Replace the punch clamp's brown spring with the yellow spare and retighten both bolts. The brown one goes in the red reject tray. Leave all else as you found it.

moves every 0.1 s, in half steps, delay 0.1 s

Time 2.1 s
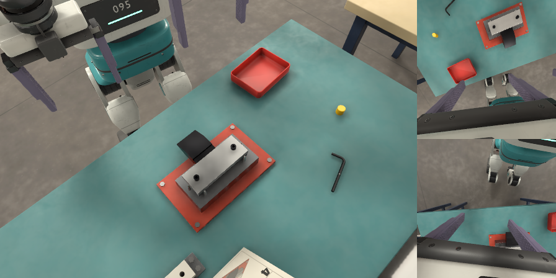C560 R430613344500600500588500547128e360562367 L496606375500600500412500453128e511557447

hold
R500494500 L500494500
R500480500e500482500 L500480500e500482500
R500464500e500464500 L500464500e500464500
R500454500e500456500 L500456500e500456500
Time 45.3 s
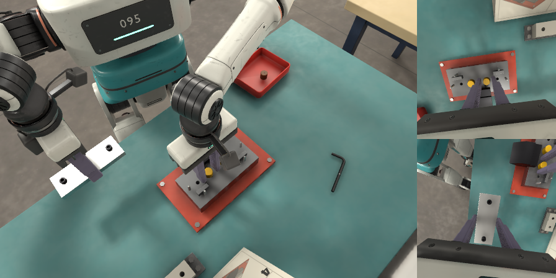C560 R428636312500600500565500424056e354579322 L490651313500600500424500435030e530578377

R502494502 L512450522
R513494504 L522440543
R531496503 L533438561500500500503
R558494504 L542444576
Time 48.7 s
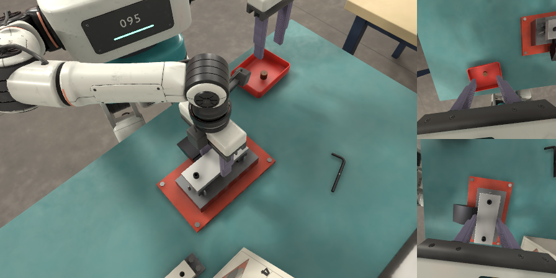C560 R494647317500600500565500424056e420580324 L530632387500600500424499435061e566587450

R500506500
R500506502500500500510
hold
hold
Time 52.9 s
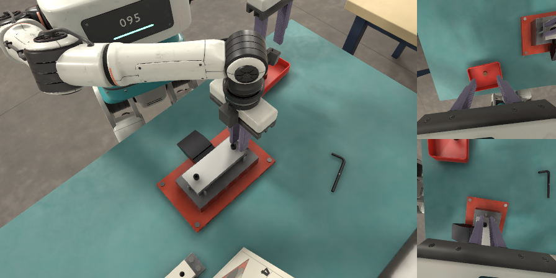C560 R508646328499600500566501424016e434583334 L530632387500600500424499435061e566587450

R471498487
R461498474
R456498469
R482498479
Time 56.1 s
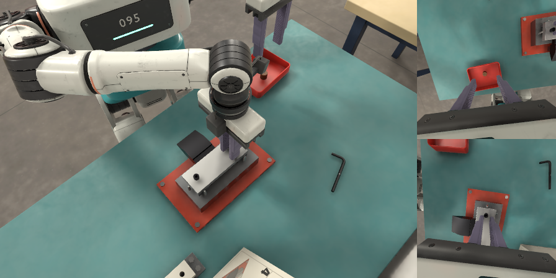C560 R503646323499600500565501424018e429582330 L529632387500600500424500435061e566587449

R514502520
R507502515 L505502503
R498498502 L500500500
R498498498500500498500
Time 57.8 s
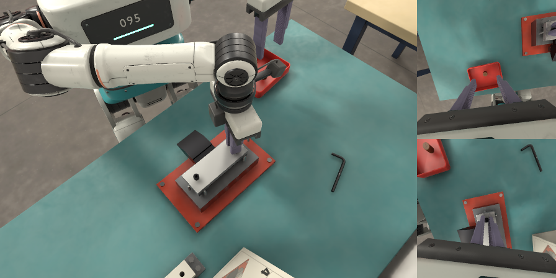C560 R505646326500600500524500403011e430581331 L530632387500600500424500434061e566587450

R498502500500616500500e500480512
R500502500500618500500
R498502502500618500500
R500502502500608500510
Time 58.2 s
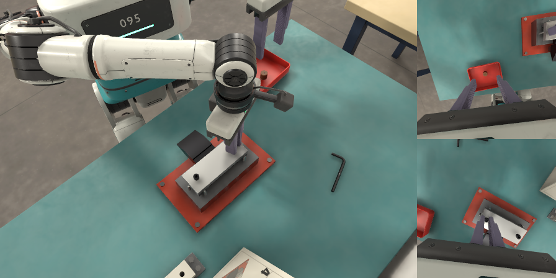C560 R505646326500600500441500419012e430577334 L530632387500600500424500434061e566587450

R500502502500566500509
R500502500500524500500
hold
hold
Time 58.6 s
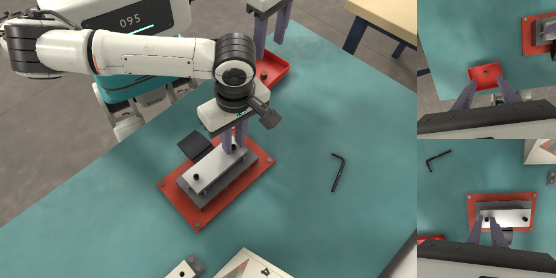C560 R505646326500600500414500449023e430575335 L530632387500600500424500434061e566587450

hold
R502498500
hold
hold
hold
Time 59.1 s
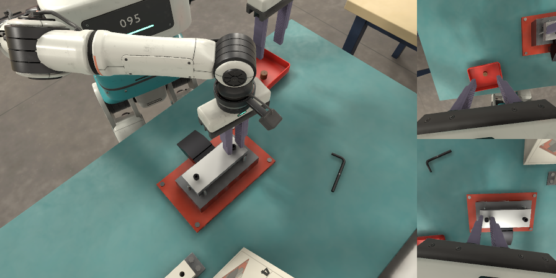C560 R505646326500600500414500449021e430575335 L530632387500600500424500434061e566587450

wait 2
R500494500
R498488498
R488480492
R476476480
R455480461
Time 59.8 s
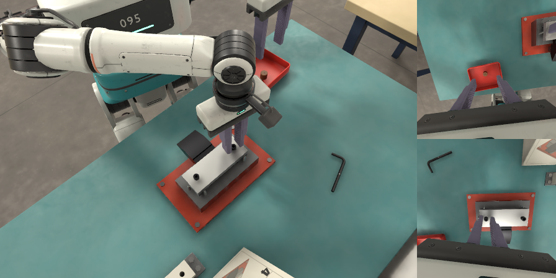C560 R504643325500600500414500449021e429574335 L530632387500600500424500434061e566587450

R438490446
R431500439
R431506443
R448516456e456496479
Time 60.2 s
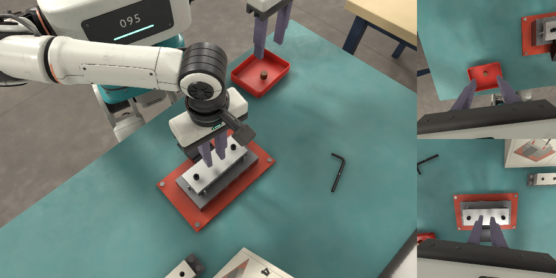C560 R492641315501600500414501449021e418571328 L530632387500600500424500434061e566587450

R467524473
R486522488
R495520495500500502496
R502520500
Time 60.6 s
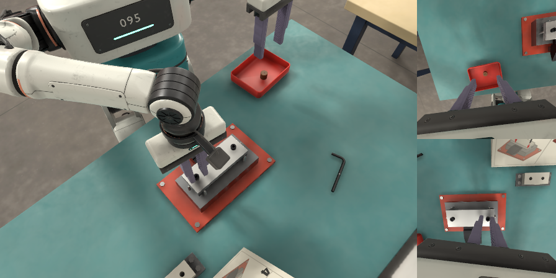C560 R485643309501600500414501449020e410571325 L530632388500600499425500434061e566587450

R507520505
R501520516
R490520526
R479520522
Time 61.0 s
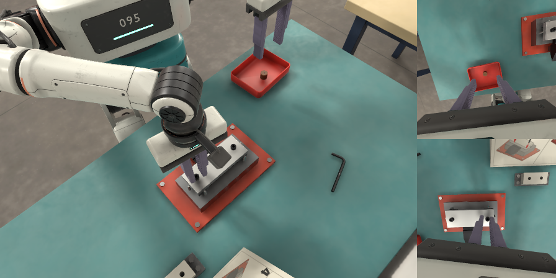C560 R484643309500600498414499449017e411571325 L530632387500600500424500434061e566587449

R472520501
R481520483
R499518472
R515510459498502502500
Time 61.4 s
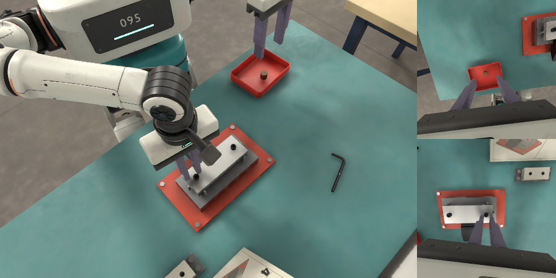C560 R481644310501600501414501448017e407570324 L530632388500600500425500434061e566587450

R515510459
R519508479
R521502502
R512500520
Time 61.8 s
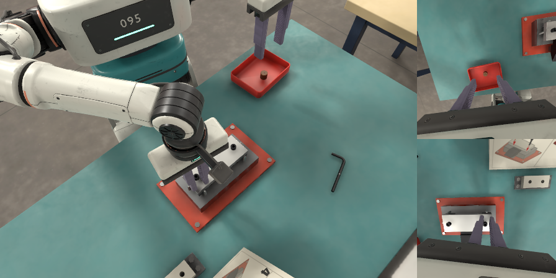C560 R485646305500600501414501449016e413574324 L530632387500600500424500434061e566587450

R495500531
R487500543
R487498541
R483498521
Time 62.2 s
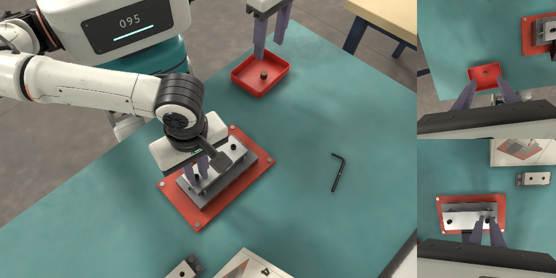C560 R484646309499600498414499449018e411572325 L530632387500600500424500435061e566587449

R480498499
R490498479
R507500470
R517500456
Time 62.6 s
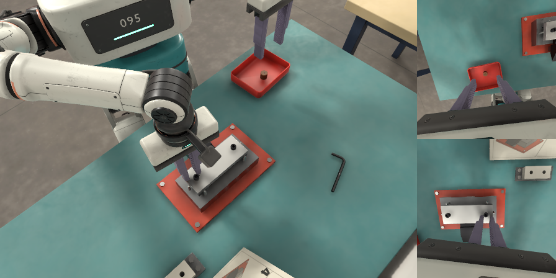C560 R481646311500600501414500448017e407571324 L530632387500600500425500434061e566587450

R517500458
R519502479
R521500502
R512500520
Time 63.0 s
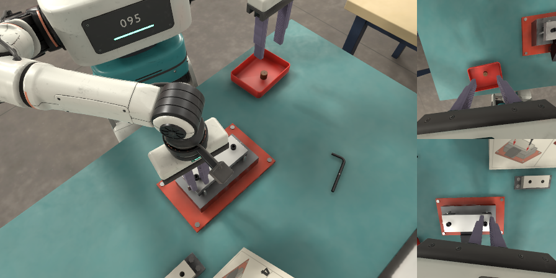C560 R485646305500600501414501449016e413574324 L530632387500600500424500434061e566587450

R495500531
R487500543
R487498541e478478504
R483498521
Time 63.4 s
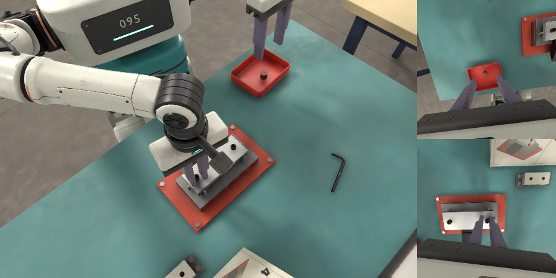C560 R484646309499600499414499449018e411572324 L530632387500600500424500435061e566587449

R480498499
R490500479
R507500470
R515500459
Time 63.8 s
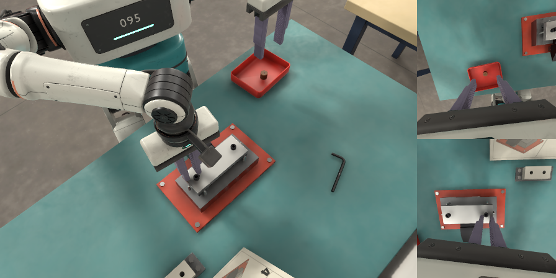C560 R481646311500600500414500448017e408571324 L530632387500600500425500434061e566587450

R515502459
R519502479
R520500501
R510500523
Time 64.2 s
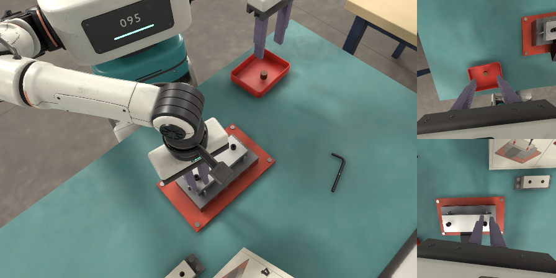C560 R485646304500600501414501449016e413574324 L530632387500600500424500434061e566587450

R493500532
R487500543
R487498541
R481498521
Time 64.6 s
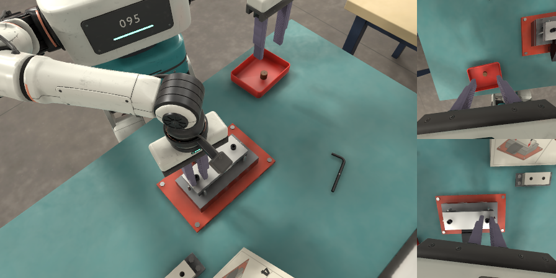C560 R484646309499600499414499449018e411572325 L530632387500600500424500435061e566587449

R480498499
R490500479
R507502470
R514500461
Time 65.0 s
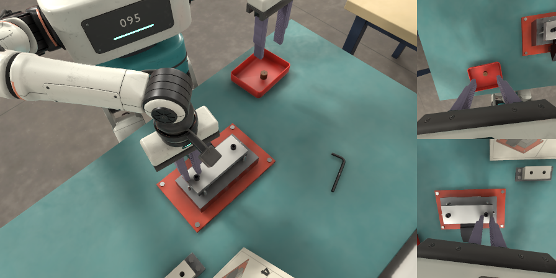C560 R481646311500600500414500448017e408571324 L530632387500600500425500434061e566587450

R510502466
R515502483
R521500502
R513500518
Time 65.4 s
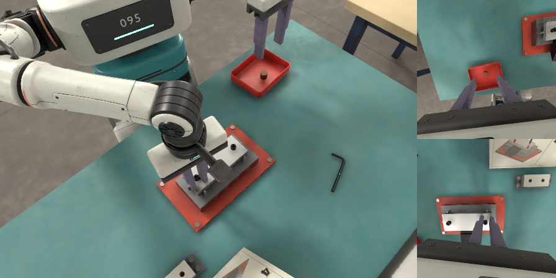C560 R485646305500600501414501449016e412574324 L530632387500600500425500434061e566587450

R499500527
R492500536
R490500534
R485498517
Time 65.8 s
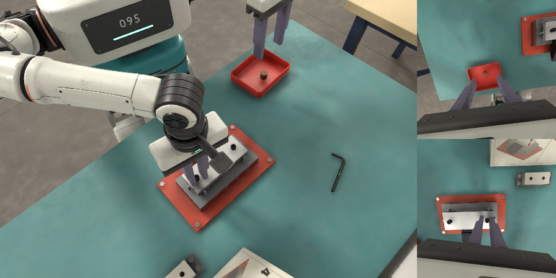C560 R484646308499600499414499449018e411572324 L530632387500600500424500434061e566587449

R481498497e477492496
R489500482
R502500477502500500504
R509500480
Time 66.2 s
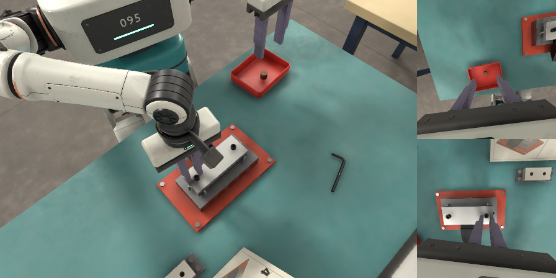C560 R482646310501600500414501448017e408571324 L530632387500600500425500434061e566587450

R509502492
R506502499
hold
hold
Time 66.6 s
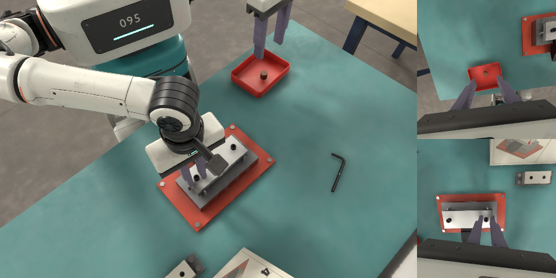C560 R484646308500600501414501449021e410572324 L530632387500600500424500434061e566587450

hold
R500500500500500500479
hold
hold
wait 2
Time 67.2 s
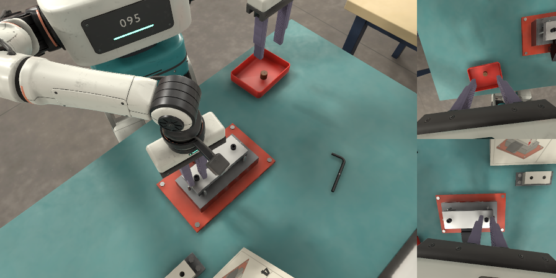C560 R484646308500600500414500449013e411572324 L530632387500600500424500434061e566587450

hold
R500500500500508500500
R500500500500548500500
R500500500500592500500
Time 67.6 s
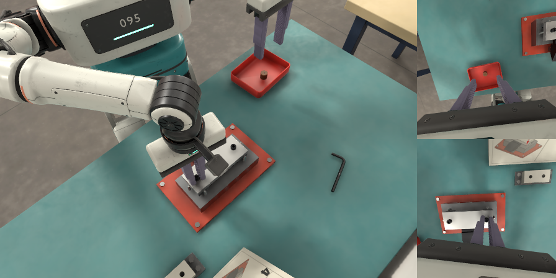C560 R484646308500600500411500455012e411572324 L530632387500600500424500434061e566587450

R500500502500612502500
R500500500500616502500e512476522
R500500500500618500500
R500498500498618500500
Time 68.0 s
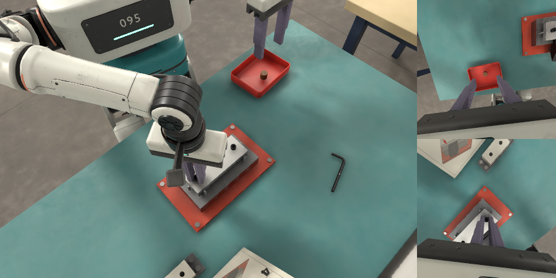C560 R484646308500600500406500535013e412568327 L530632387500600500424500434061e566587450

R500498500500616502500e508490513
R498498500500608502510
R498500500500568500508
R498500500500524500500
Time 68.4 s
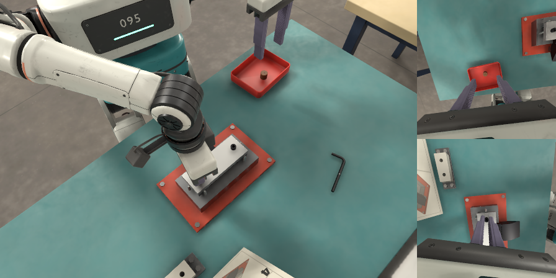C560 R484646308500600500461500592012e414565331 L530632387500600500424500434061e566587450

hold
R500500500500500500500
hold
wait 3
R500492500500498500500 L506502487500488500500
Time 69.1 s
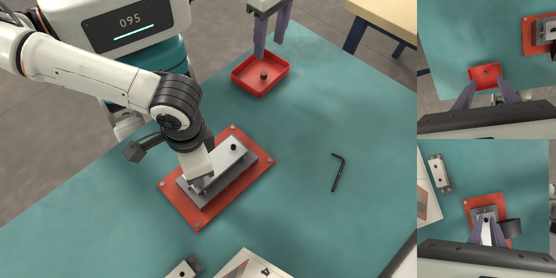C560 R484646308500600500465500594021e414564331 L530632387500600500424500434061e566587450

R498482500500492500503 L515508469500472500497
R492472503500472500500 L525514445500454500500
R485468509500448500505 L533518423500442500500e494472456
R480468514495426495500 L538522412500438500500
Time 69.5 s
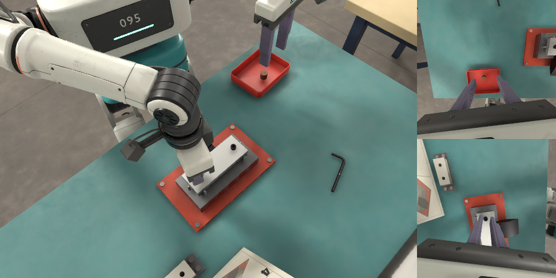C560 R483642308500600500456500590021e412563332 L533634381500600500439500421061e566585445

R476468514488412488500 L540522406498438498495
R480466514481408473500 L540522404498436498500
R488468514481412459500 L540524404498436498500e486482431
R491466518485416446500 L542524403498436498500e482484430
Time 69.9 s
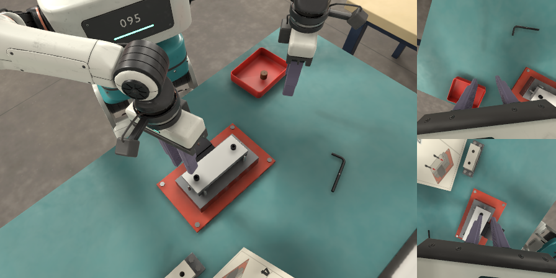C560 R479635311512599494413514547026e397560329 L541639361499600501482501402054e564580431

R492464522492418441500 L542522403498436498496e479490426
R490464526502420443500 L542522403498436498500e476496421
R490466526509426448500 L542524403498436498500e473504417
R491472520509444460500 L542524403498436498500e467510414
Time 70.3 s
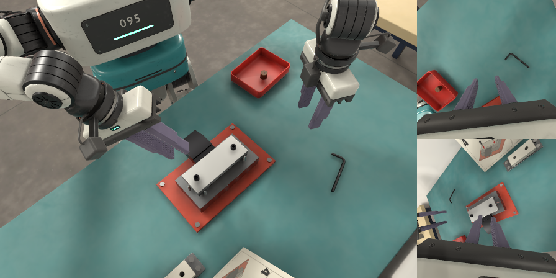C560 R477627316553585507416553489026e367572321 L550644340500600501529501404050e559577414

R494482513510464474500 L542524403498438498496e460518411
R497492507506482489500 L539522410498438498500e456526412
R498498502 L536520417498440498500e450534413
L527516434496450499500
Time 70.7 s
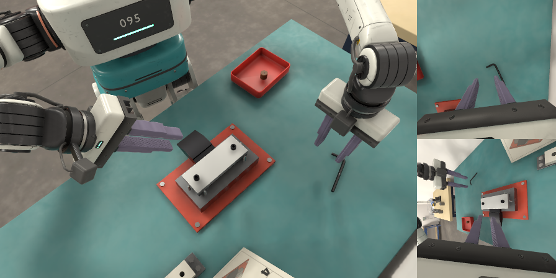C560 R475623319564571529436571470026e360585317 L559649320500600501570501428046e551581394

L519510456498464498500
L510504476498480498500
hold
hold
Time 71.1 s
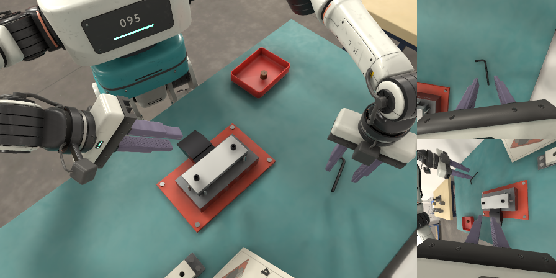C560 R475623319564571530436570470026e360585317 L563652310499600500587501451046e542588382

L502498500
hold
hold
hold
L500508500500500500493
